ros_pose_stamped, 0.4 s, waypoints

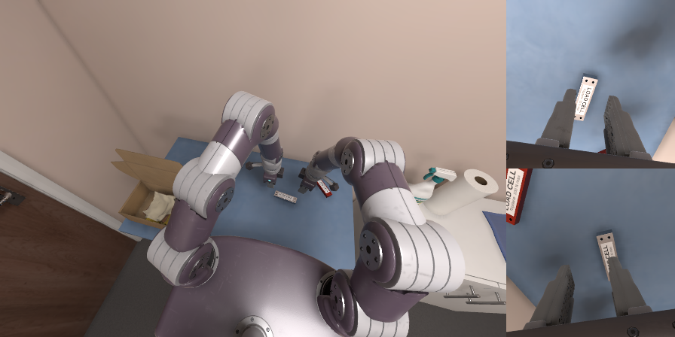R 468 -97 939, 11 9 -99, -97 23 -9, 41. L 452 42 950, 11 -7 -99, 99 -3 11, 34. Base. Camera 13 17 1679, 55 14 -82, 24 -97 0
right_pose: {position: {x: 0.4684, y: -0.0973, z: 0.9394}, orientation: {x: -0.621, y: 0.781, z: 0.001, w: 0.074}}
right_gripper: {position: 0.0407}
left_pose: {position: {x: 0.4523, y: 0.0416, z: 0.9496}, orientation: {x: 0.718, y: 0.694, z: 0.017, w: 0.062}}
left_gripper: {position: 0.0339}
base: {forward: 0.0000, left: 0.0000, turn_left: 0.000}

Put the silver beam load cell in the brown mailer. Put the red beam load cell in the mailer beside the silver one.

right_pose: {position: {x: 0.5052, y: -0.1420, z: 0.9267}, orientation: {x: -0.513, y: 0.857, z: -0.001, w: 0.046}}
right_gripper: {position: 0.0482}
left_pose: {position: {x: 0.4543, y: 0.0119, z: 0.9297}, orientation: {x: 0.734, y: 0.677, z: 0.008, w: 0.039}}
left_gripper: {position: 0.0414}
